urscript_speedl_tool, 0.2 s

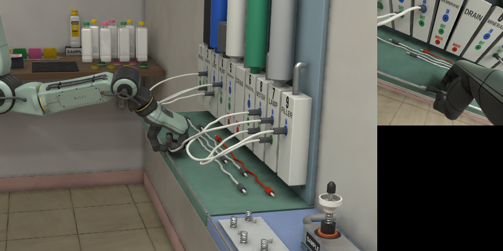R -43 546 1702, -3 97 25, 99 0 11, 0, tips 22 41 129, 25 62 131, 8 53 79, -13 49 71. Camera 552, 0 26 96, 100 -2 0

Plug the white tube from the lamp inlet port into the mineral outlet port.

speedl(in_tool([0.009, 0.000, -0.034, 0.00, 0.00, 0.00]), a=5)
rq_move(255)
set_thumb([0.000, 0.000, 0.000])
set_index([0.000, 0.000, 0.000])
set_middle([0.000, 0.000, 0.000])
set_ring([0.000, 0.002, -0.005])
